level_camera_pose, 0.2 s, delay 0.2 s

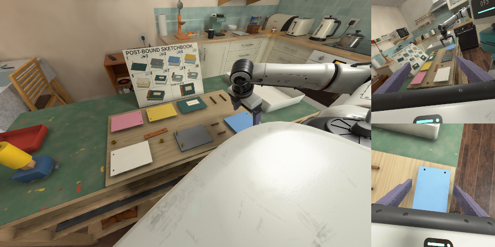R 283 396 434, 42 88 20, 43 0 -90, 117. L -399 209 45, 74 7 67, 63 27 -73, 128. Base. Head -45 46. Camera 461, 0 72 69, 100 0 0
R571599359542588520543500410117 L400552261574507567563527427128 B500500500 E500500

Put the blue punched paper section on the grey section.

R571603358543588520542500409117 L400552261574507567563527428128 E501500
